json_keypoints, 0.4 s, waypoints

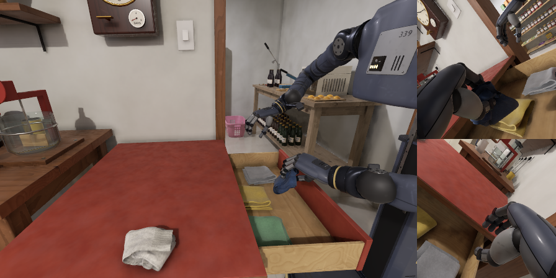R 404 -251 883, 34 4 -94, 93 13 34, 39, tips 15 20 124, 21 74 125, 4 74 125, -13 75 122, -27 77 109. L 360 23 833, 37 -55 -75, -42 62 -66, 5, tips 17 -38 123, 21 -58 126, 4 -57 125, -13 -52 122, -28 -53 109. Base. Camera 625 548 1161, -1 -94 -35, -100 2 -3
{"right": {"points": [362.8, -255.7, 995.4, 376.2, -254.7, 872.6, 431.5, -246.7, 893.0], "thumb": [15.0, 19.6, 124.3], "index": [20.7, 74.1, 125.1], "middle": [4.3, 74.0, 125.0], "ring": [-12.6, 74.6, 121.7], "little": [-27.3, 77.0, 109.3]}, "left": {"points": [315.2, 88.6, 923.4, 354.4, 30.6, 825.1, 364.9, 15.2, 841.6], "thumb": [17.5, -38.0, 123.2], "index": [20.9, -58.3, 126.0], "middle": [3.9, -57.5, 125.1], "ring": [-12.6, -51.6, 121.6], "little": [-27.6, -52.8, 109.0]}, "base": [0.0, 0.0, 0.000]}

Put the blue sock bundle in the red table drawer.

{"right": {"points": [362.9, -255.8, 995.4, 376.1, -254.8, 872.4, 431.9, -246.7, 893.1], "thumb": [14.6, 19.0, 124.4], "index": [20.7, 74.3, 125.1], "middle": [4.3, 74.2, 124.6], "ring": [-12.6, 74.4, 121.7], "little": [-27.3, 76.8, 109.3]}, "left": {"points": [312.8, 2.7, 906.2, 319.5, -66.7, 807.9, 321.1, -81.9, 820.8], "thumb": [17.4, -55.8, 116.0], "index": [19.7, -44.6, 120.9], "middle": [4.3, -52.0, 122.6], "ring": [-12.3, -51.8, 121.6], "little": [-27.5, -52.7, 109.0]}, "base": [0.1, 0.0, 0.000]}
